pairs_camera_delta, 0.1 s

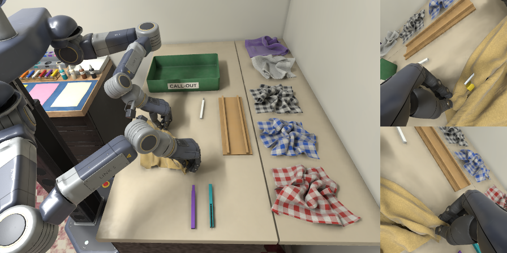R -11 118 759, 7 71 70, 87 -39 31, 0, tips 15 41 125, 22 52 126, 5 47 126, -13 47 122, -28 49 110. L -104 -1 904, 6 68 73, -98 19 -9, 0, tips 16 -40 125, 23 -53 126, 8 -50 126, -12 -47 122, -27 -49 109. Base. Camera 641, -7 -72 -70

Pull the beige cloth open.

R: position x=-1 y=+0 z=+1 thumb thumb_x=+5 thumb_y=+39 thumb_z=-23 index index_x=-4 index_y=-25 index_z=-12 middle middle_x=+1 middle_y=-11 middle_z=-6 ring ring_x=+0 ring_y=+0 ring_z=+0 little little_x=+0 little_y=+1 little_z=+0 | L: grip=+1 thumb thumb_x=+4 thumb_y=-40 thumb_z=-23 index index_x=-4 index_y=+25 index_z=-12 middle middle_x=-3 middle_y=+11 middle_z=-6 ring ring_x=+0 ring_y=-1 ring_z=-1 little little_x=+0 little_y=+0 little_z=+0
